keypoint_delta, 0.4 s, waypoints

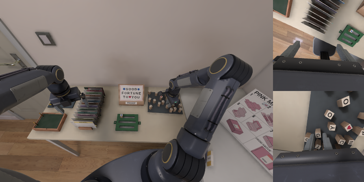R 240 717 478, 0 100 0, -24 0 97, 24. L -314 500 312, 0 100 0, 94 0 34, 110. Base. Camera 776, 0 76 65, 100 0 0

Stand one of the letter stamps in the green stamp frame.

R500519500 L500500500500500500500500500 B500500500
